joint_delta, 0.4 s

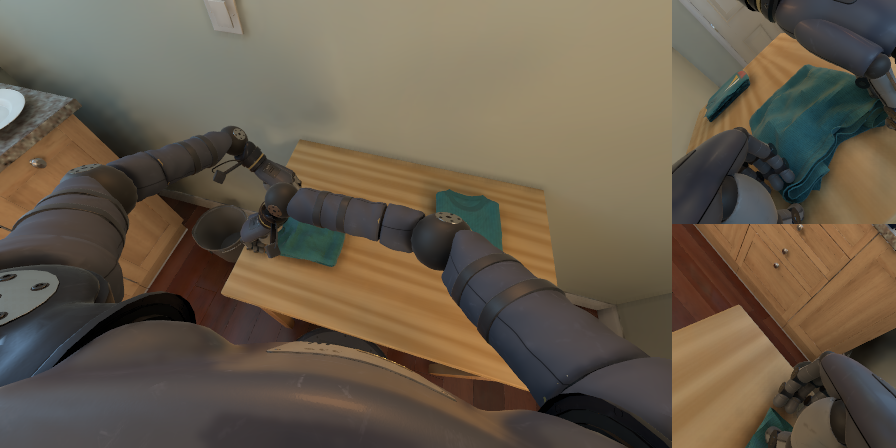R joints 55 -16 -93 63 69 -54 -25, 347 262 799, 3 -11 -99, -22 97 -12, 21, tips 15 29 125, 21 63 125, 4 65 125, -13 63 122, -28 65 109. L joints 53 45 -75 62 122 -72 -104, 503 255 798, -3 -16 -99, 23 96 -17, 22, tips 15 -27 124, 21 -64 125, 4 -64 125, -13 -64 122, -28 -64 109. Torso joints 737. Camera 114 14 1431, 48 11 -87, 22 -98 0

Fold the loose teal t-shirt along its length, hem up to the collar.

R508488492487496476510486t501508500i500492500m500494500r500492500l500492500 L483481523450540464458486t499494500i500509500m500508500r500508500l501507500
